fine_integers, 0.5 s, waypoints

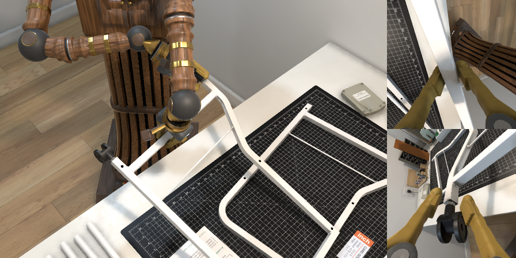R 360 236 999, 24 84 -49, 18 -53 -83, 32. L 559 154 965, -27 -26 -93, -55 -75 37, 17. Camera 1299 251 1878, -65 -2 -76, -5 100 1
36032,23602,99950,-21018,-460,-3666,3226,55854,15435,96514,26497,-8812,-2489,1655

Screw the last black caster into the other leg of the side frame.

35052,23261,98375,-16442,7063,1469,3212,55741,15461,96618,26484,-8778,-2548,22
